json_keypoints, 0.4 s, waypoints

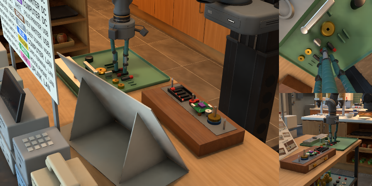R 542 -79 859, 1 0 -100, 0 -100 0, 31. Camera 1228 1229 1567, -44 -75 -49, -86 50 1
{"arm": {"points": [540.6, -78.3, 978.9, 541.6, -53.1, 858.9, 541.6, -103.9, 859.0]}}

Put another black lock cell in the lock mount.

{"arm": {"points": [541.3, -79.2, 962.9, 542.3, -54.0, 842.9, 542.3, -104.8, 842.9]}}
